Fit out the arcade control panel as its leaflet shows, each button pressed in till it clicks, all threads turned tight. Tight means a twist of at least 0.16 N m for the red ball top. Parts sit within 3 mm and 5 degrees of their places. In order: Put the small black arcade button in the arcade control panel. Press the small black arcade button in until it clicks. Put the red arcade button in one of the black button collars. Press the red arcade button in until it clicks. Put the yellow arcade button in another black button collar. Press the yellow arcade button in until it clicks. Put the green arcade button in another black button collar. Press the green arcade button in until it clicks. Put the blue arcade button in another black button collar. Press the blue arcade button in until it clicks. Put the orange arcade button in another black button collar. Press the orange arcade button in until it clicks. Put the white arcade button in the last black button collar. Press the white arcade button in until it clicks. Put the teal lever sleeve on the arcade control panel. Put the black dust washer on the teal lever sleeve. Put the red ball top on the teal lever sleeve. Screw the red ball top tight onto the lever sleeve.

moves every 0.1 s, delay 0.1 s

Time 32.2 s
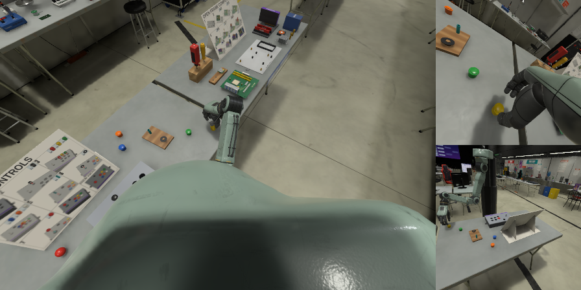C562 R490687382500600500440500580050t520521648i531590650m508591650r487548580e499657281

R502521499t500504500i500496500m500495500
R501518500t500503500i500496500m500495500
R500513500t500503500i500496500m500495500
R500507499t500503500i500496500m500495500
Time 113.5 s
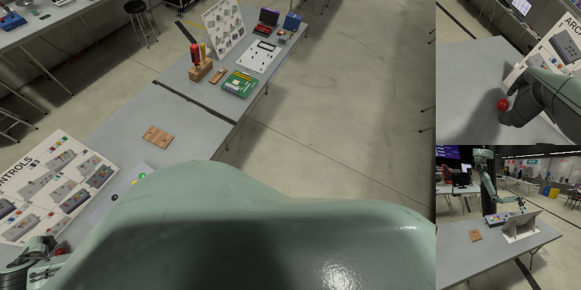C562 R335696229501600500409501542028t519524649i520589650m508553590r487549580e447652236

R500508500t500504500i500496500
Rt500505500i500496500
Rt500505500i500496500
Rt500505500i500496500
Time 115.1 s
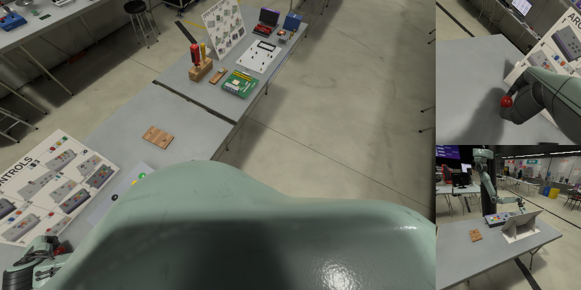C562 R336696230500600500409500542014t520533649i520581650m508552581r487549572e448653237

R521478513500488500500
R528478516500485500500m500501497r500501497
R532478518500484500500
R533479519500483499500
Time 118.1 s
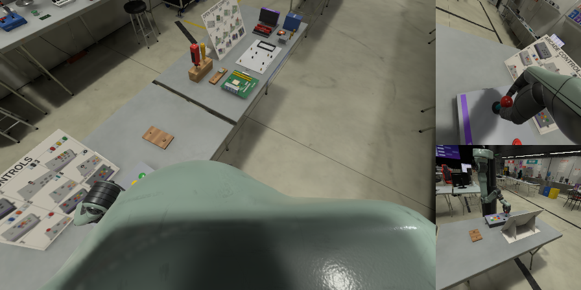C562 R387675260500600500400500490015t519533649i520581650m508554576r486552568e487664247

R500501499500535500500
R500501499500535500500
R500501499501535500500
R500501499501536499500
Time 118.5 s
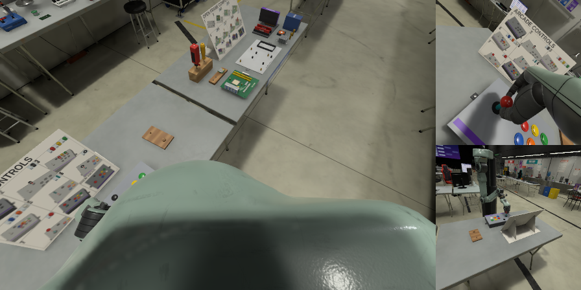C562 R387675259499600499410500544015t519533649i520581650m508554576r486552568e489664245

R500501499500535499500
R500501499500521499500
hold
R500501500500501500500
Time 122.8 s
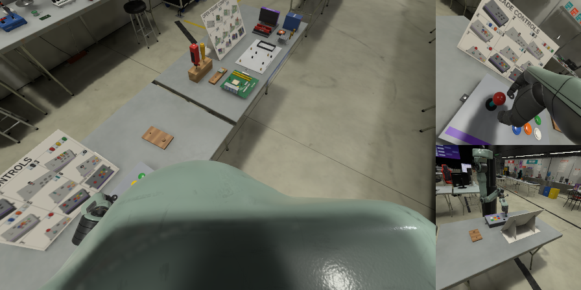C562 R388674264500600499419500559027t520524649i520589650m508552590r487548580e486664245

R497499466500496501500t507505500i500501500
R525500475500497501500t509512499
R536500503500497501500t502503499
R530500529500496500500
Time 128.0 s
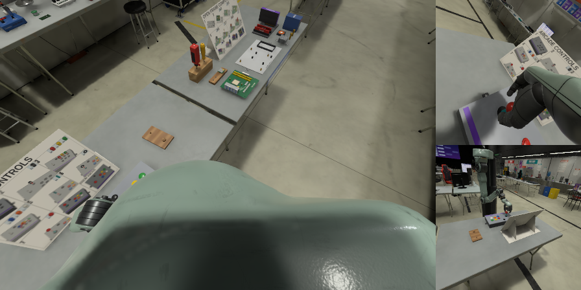C562 R389675254500600501400500500028t520523649i520588650m508552590r487548580e491664246

R493501537500497499500i499498500
R471502518500498499500i499487500
R467500491500497500500i500494500
R482499465501497500500i500499500
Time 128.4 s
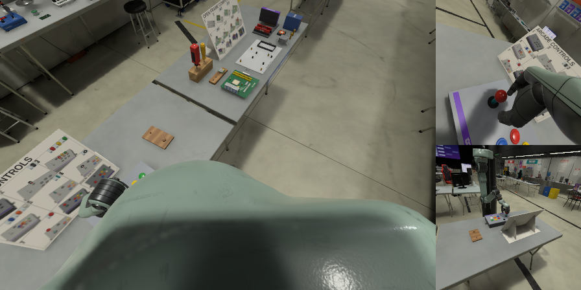C562 R387675264500600499400500494028t520524649i520589650m508552590r487548580e485663247

R507499463501497500500
R531499482500496501500t511511501
R533500511499496501500t505508500
R516500535499497500500t501502500
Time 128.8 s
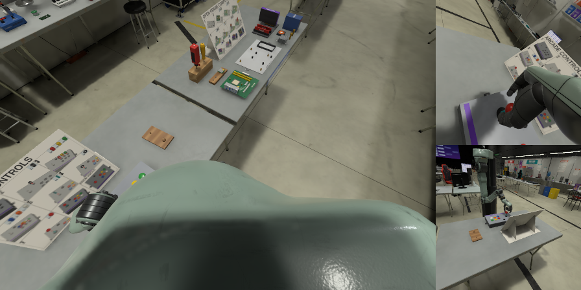C562 R389675254500600501401500488029t519522649i520588650m508553590r487548580e489664246

R493501537500497499500t499499500
R471502518500497499500i499488499
R467500490500497500500i500493499
R484499464501497500500i500499500
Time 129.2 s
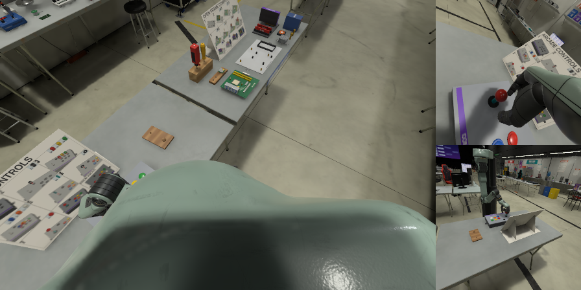C562 R386675265500600500402500483028t520524649i520589650m508553590r487548580e484663248

R509499462501496500500
R532499483499496501500t510510500
R533500512499497501500t506509499
R514501537499497500500t501502500
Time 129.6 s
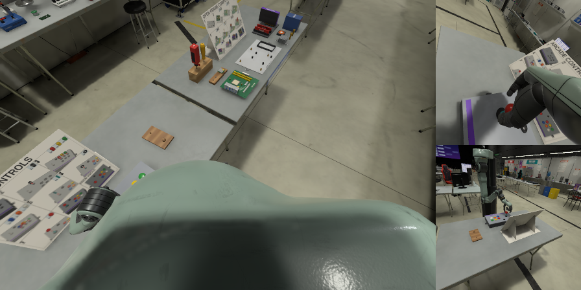C562 R389675254500600501403500477030t519522649i520589650m508552590r487548580e487664247

R489501537500496499500
R469501516500497499500i499488499
R468500486500497500500i499493499
R489499462501497500500i500499500
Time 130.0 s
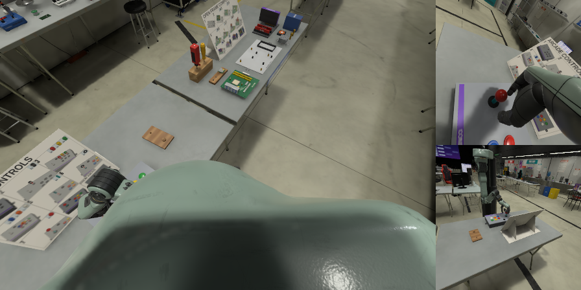C562 R386675264500600499404500471028t520524649i520589650m508553590r487548580e481663249

R514499464501497500500
R533499487500496501500t510510500
R531500516500497501500t505508499
R510501538499497500500t501502500
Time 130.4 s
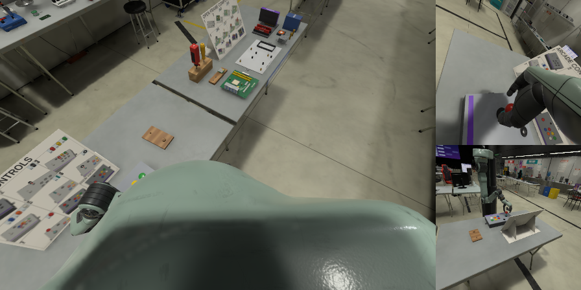C562 R389675255500600501406500466029t519522649i520589650m508552590r487548580e485663248

R485501535499496499500
R468502512500497498500t499499500i499489499
R471500483500497499500i499493499
R493498461501497500500i499499500
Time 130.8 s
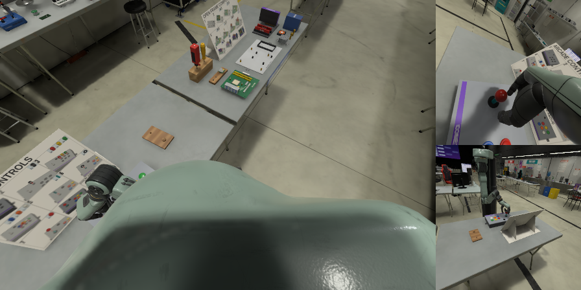C562 R385676264500600499408500461028t520524649i520589650m508553590r487548580e478662251

R511498468501497501500
R515499497500496501500t509509500
R509501517499497501500t508512500
R503501514499499500500t503505500
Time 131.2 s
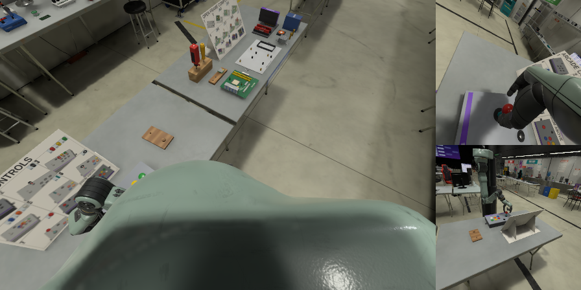C562 R386675256500600501411500455031t518521649i519589650m508552590r487548580e479663250

Rt500501500
Rt499498500
hold
hold
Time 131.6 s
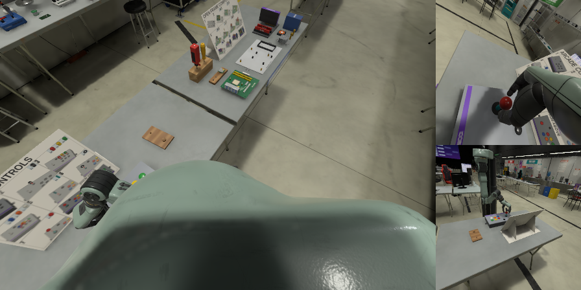C562 R387675259500600500411500454027t520525649i519589650m508552590r487548580e480663250

hold
R499500502
R500500501
hold
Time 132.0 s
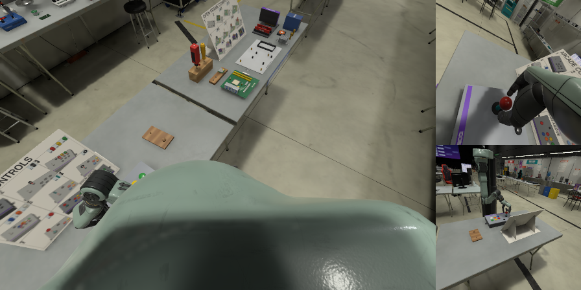C562 R387675259500600500411500454028t520524649i519589650m508552590r487548580e480663250

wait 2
Rt499503500i500496500
Rt500505500i501494500
Ri501494500
Rt500504500i501494500
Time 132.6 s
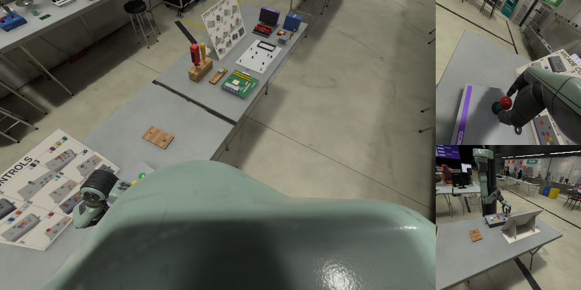C562 R387675260500600500411500454024t520526649i520586650m508552590r487548580e480663250

Rt499503500i500494500
Rt499503500i500494500
Rt500499500i500498500
Rt501507499i501491498m500500499r500500499
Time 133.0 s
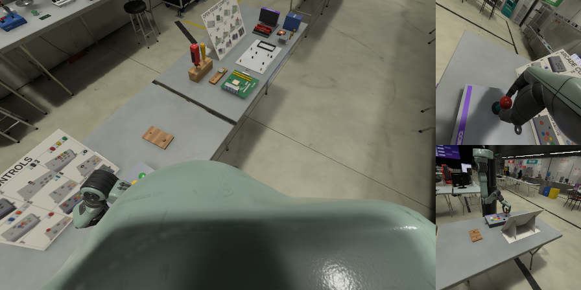C562 R387675260500600500411500454018t519529649i520580651m508552590r487548580e480663250

Rt502516496i503483495m500500496r500500496
Rt502523494i504477493
Ri503478493m500500496r500500496
Rt502523494i503477493m500500496r500500497
Rm500500496r500500497
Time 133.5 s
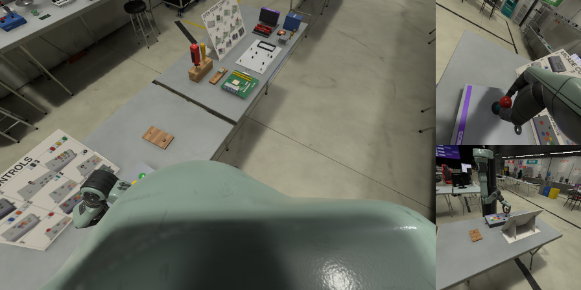C562 R387675260500600500411500455015t520531648i520579650m508553585r487548575e480663250

Rm500500496r500501497
hold
Rm500500496r500501497
hold
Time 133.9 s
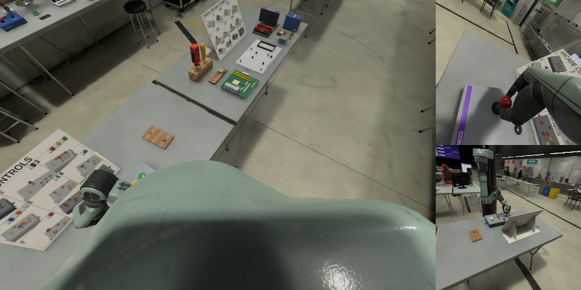C562 R387675260500600500411500454015t519531648i520579650m508553580r487549572e480663250

Ri504477492m500500497r500501497
R501499499m500501498
hold
Rm500501499r500502499
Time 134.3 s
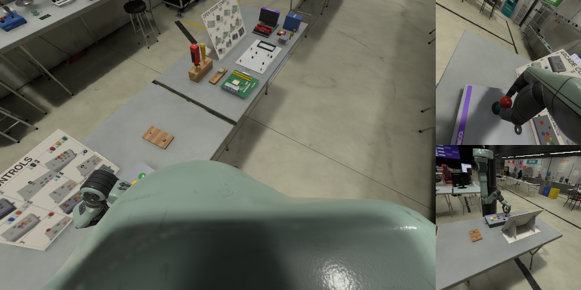C562 R387675259500600500411500455016t519531648i520579650m508553577r487550568e480663250

hold
R501499499500501500500
R501499499500508500500
R501499499500515500500
R501499500500519501500
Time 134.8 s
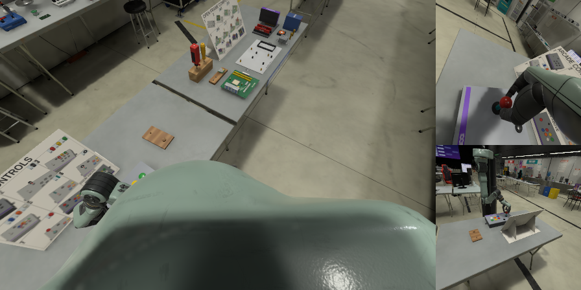C562 R387675259501600500407501462016t518531648i521579650m508554576r487552567e481663249

R500499500500521501500
R500499500500521500500t508522494
R500499500500520500500
R500499500500520501500
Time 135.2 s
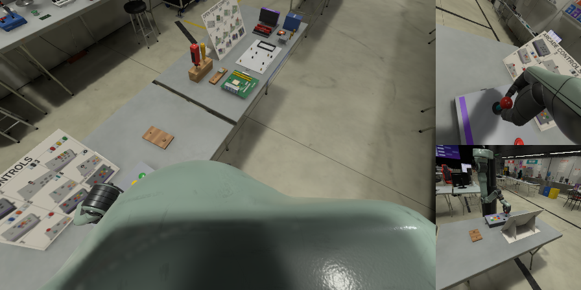C562 R387675259501600500400501492015t514532648i522578650m508554576r487552567e486664247

R501499500500520501500t510523494i502478493
R501499500501516501500
R500499500501510500500t512523494
R500499501500508500500
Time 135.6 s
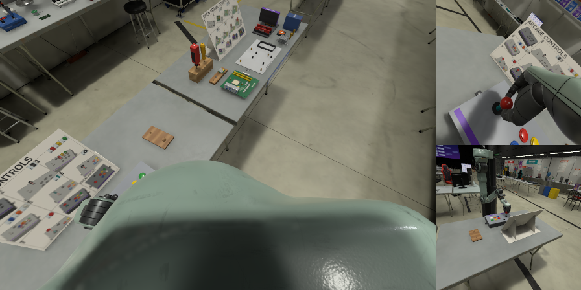C562 R387675259500600500402500518015t514532648i521578650m508554576r487552567e489664246

R501499501500507500500
R501499500500507500500t513523494i503479494
R501499500500507500500
R501499500500505501500
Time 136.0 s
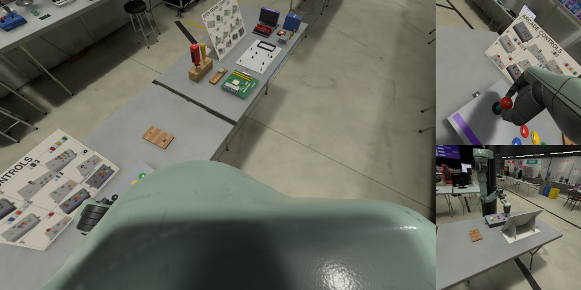C562 R387675259500600500404500528015t515532648i521578650m508554576r487552567e489664245

Rt513523494i503479493
hold
hold
R500500500500497500500t508513497i501488496
R500500500500493500500t501501500i500499500
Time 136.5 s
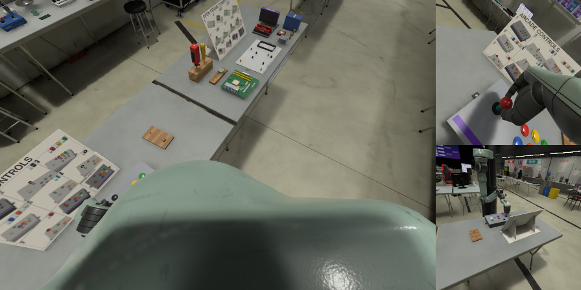C562 R387675259500600500404500530015t515532648i521578650m508554576r487552567e490664245

R500499500500492500500t499500500i500501500
R500499500500493500500t499499500
R500500500500496500500i500500499
R500498500t500499500i500501500
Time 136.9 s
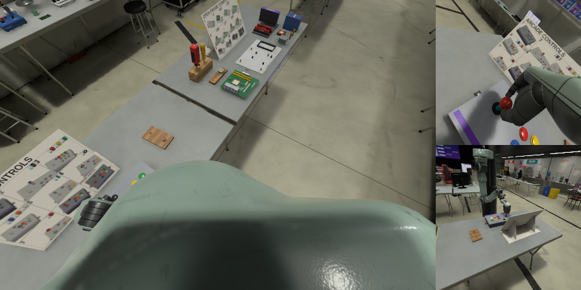C562 R387675259500600500402500518018t516530649i521580651m508554576r487552567e489664245

R500490500t499496500i499504500
R499480500t502492500i499509500m500499506r500498505
R493470498t503491500i499510500m500499507r500497508
R487462496t503490500i499510500m500500507r500497508
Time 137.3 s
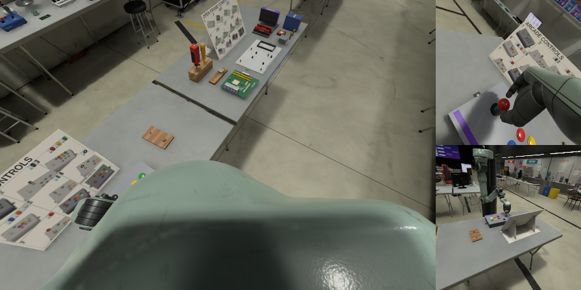C562 R387671259500600500402500517024t515526649i520584650m508554577r487552569e486664246

R483461494t502490500i499510500m500500507r500499506
R481465494t502489500i500510499m500500506r500499504
R484473495t501492500i500509499m500499505r500500503
R489481496i500505500
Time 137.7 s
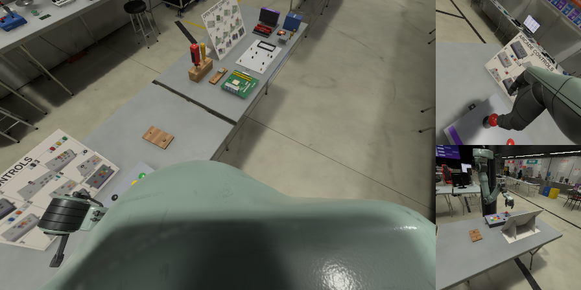C562 R380654257500600500402500517043t519513649i519598650m508553587r487549578e468661248

R495490498t500499500m500500501
R499497500
hold
hold
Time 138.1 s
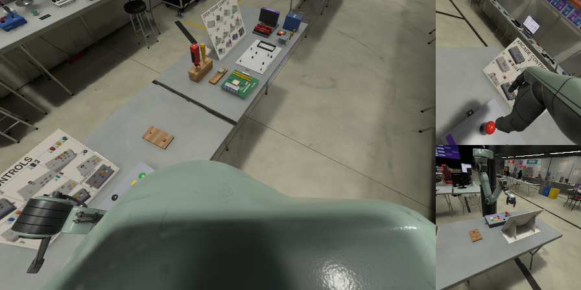C562 R377649256500600500402500517050t519509649i519603650m508552589r487549579e461659249

hold
hold
hold
hold
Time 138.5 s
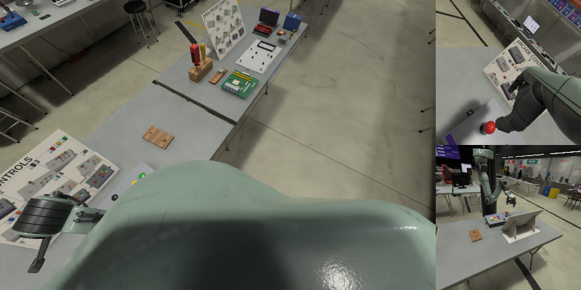C562 R377649256500600500402500517050t519509649i519603650m508553589r487549579e461659249

hold
hold
hold
hold
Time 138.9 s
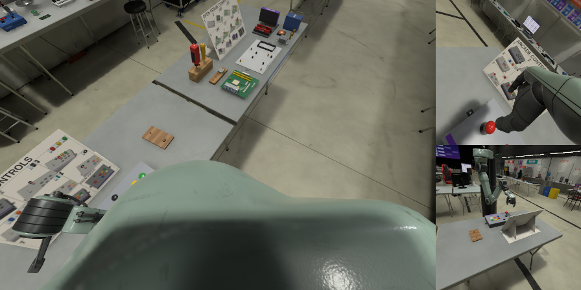C562 R377649256500600500402500517050t519509649i519603650m508553589r487549579e461659249

done
